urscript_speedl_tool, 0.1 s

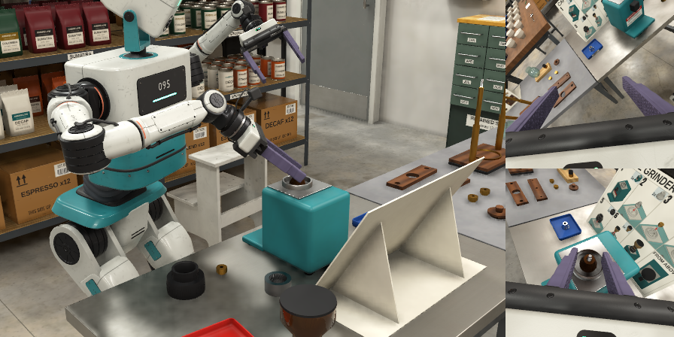R 98 515 1323, 77 64 8, 10 0 -99, 48. L 88 385 1874, 47 62 -63, -88 39 -28, 128. Base. Camera 729, 0 36 93, 100 1 0

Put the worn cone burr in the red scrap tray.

speedl(in_tool([0.000, 0.000, 0.000, 0.00, 0.00, 0.00]), a=5) # right
rq_move(239) # right
speedl(in_tool([0.000, 0.000, 0.000, 0.00, 0.00, 0.00]), a=5) # left
rq_move(0) # left
set_base([0.000, 0.000, 0.00])
